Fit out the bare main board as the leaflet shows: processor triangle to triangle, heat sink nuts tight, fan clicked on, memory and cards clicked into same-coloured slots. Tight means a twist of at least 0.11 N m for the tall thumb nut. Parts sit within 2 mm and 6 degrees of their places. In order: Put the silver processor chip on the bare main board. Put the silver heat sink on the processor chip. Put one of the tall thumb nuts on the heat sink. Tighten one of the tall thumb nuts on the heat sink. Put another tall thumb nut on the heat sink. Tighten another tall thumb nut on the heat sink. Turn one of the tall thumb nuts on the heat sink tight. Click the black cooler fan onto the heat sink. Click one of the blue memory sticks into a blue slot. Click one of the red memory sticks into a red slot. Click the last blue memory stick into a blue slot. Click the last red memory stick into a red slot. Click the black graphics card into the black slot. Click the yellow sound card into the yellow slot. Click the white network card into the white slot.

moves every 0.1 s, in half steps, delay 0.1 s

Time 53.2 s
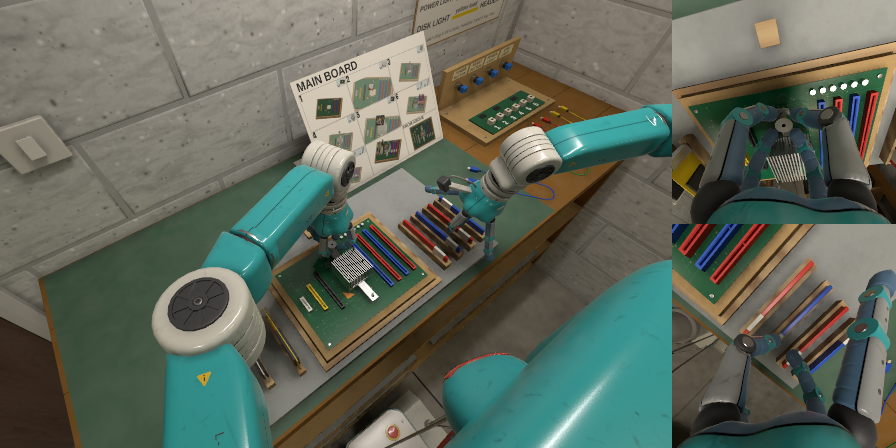C552 R559645356474596510575514564013t500486623i595500610m500513623r410500614e645586358 L494649349500600501522499598025t500519623i519500623m500481623r481500623e466589282

L501496498500382500500e501510498
L501496498500382500500
L503498499501382498500m500499501
L503498499500382500500
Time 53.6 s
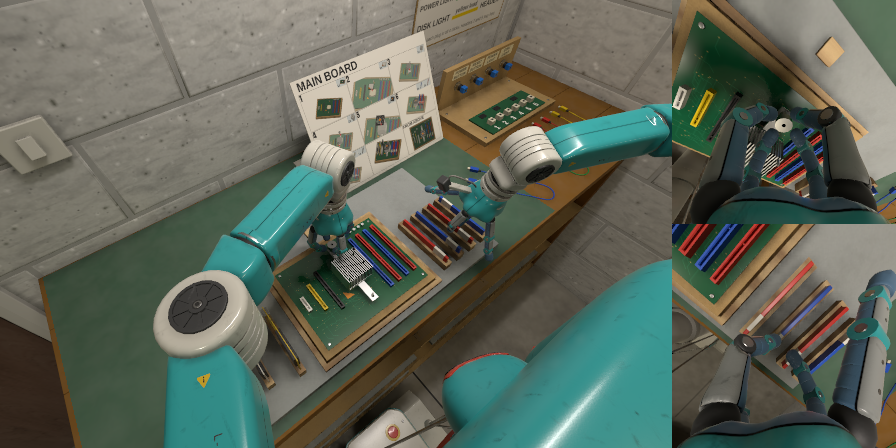C552 R559645356474596510575514564013t500486623i595500610m500513623r410500614e645586358 L494648349500600501438500578023t500519623i519500623m500482622r481500623e466591282

L501498498500382500500
L501498498500382500500
L499498497500380500500
L501498498500380500500
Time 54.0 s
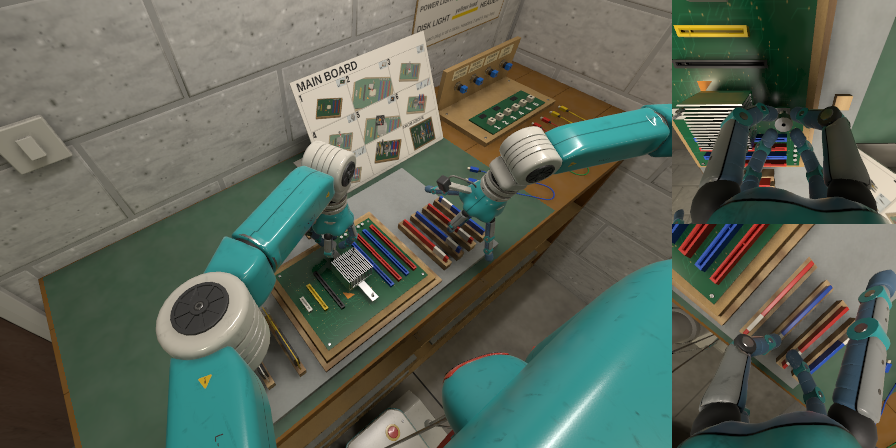C552 R559645356474596510575514564013t500486623i595500610m500513623r410500614e645586358 L494649349500600501400500502025t500519623i519500623m500481623r481500623e467592282

L500500500501382498500
L501504498501408498500t500496501i496500501m500505500r506500500
L502504497500456500500i496500501
L503500499500488500500t500495500i502500500m500506499
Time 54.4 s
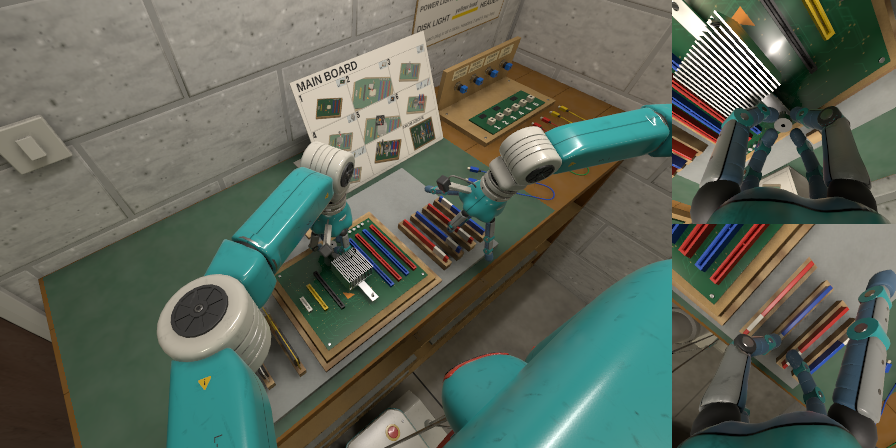C552 R559645356474596510575514564013t500486623i595500610m500513623r410500614e645586358 L494649349501600501430501428023t500518623i517500623m500481623r482500624e467593281

Lt500495500m500506500
Lt500496498i493500497m500505498r506500497
L501498498t500493496i488500495m500509495r510500495
Lt500490494i483500493m500513493r514500493
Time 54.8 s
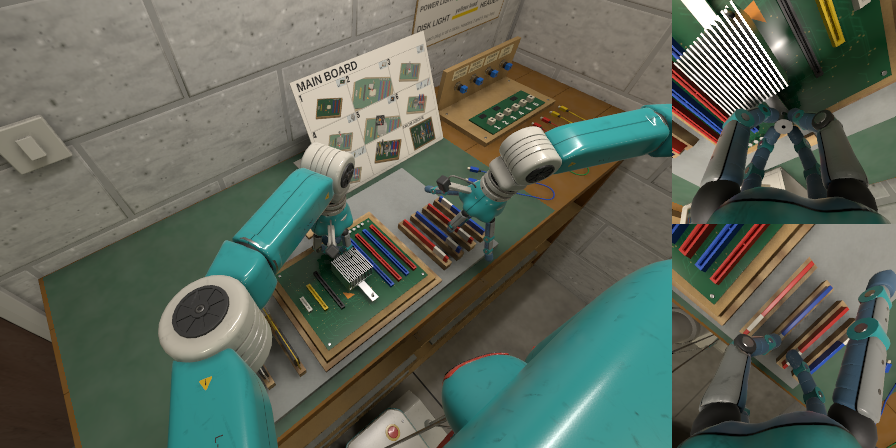C552 R559645356474596510575514564013t500486623i595500610m500513623r410500614e645586358 L494650349501600501435501424016t500515624i516500623m500485624r486500624e467593281

Li485500493m500512493
L501498498500528500500t500492496i488500495m500510495r511500494
L501498498500574500500t500494497i491500496m500508496r509500496
L501496498499606502500
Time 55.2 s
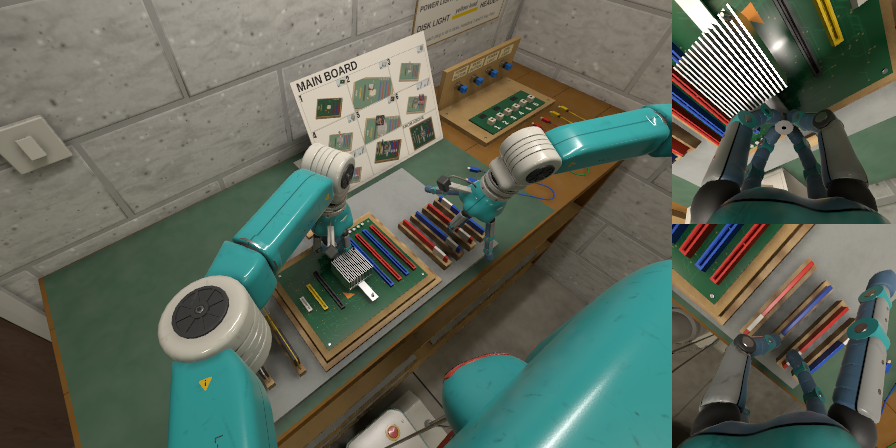C552 R559645355474596510575514564013t500486623i595500610m500513623r410500614e645586358 L494650349501600501429501430014t500514623i514500623m500486623r486500623e467593281

L501498498501616503500
L501498498502618501500i490500496r510500495
L500496500500620500500t500492496i488500495m500510495r511500494e502504501
L500498500500620500500i487500494m501511494r513500493
